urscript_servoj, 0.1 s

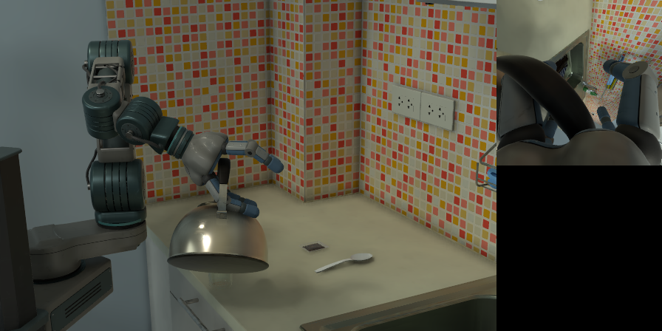R joints 46 109 -17 134 -67 21 2, 91 -482 1149, 22 -84 -49, -39 -54 75, 113, tips 0 -65 158, 68 0 158, 0 67 158, -62 0 158. Torso joints 582. Camera -1181 -941 1589, 90 34 -28, 35 -94 -3
servoj([0.8076, 1.9008, -0.3004, 2.3439, -1.1738, 0.3744, 0.0379])
rq_move(76)
set_thumb([0.000, -0.065, 0.158])
set_index([0.068, 0.000, 0.158])
set_middle([0.000, 0.067, 0.158])
set_ring([-0.062, 0.000, 0.158])
set_torso([0.582])

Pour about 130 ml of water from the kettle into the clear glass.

servoj([0.8016, 1.8954, -0.3176, 2.3262, -1.1594, 0.4006, 0.0567])
rq_move(39)
set_thumb([0.000, -0.087, 0.151])
set_ring([-0.099, 0.000, 0.145])
